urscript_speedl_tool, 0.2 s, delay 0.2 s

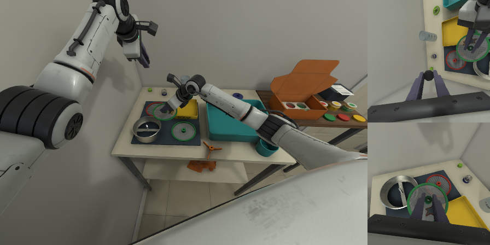R -103 448 491, -57 75 33, 50 1 86, 23. L -170 236 574, 1 77 63, 4 63 -77, 30. Camera 554, 0 75 66, 100 0 0

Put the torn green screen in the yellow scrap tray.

speedl(in_tool([-0.046, 0.215, -0.031, -0.25, -0.04, 0.28]), a=5) # right
rq_move(252) # right
speedl(in_tool([0.000, 0.000, 0.000, 0.00, 0.00, 0.00]), a=5) # left
rq_move(255) # left
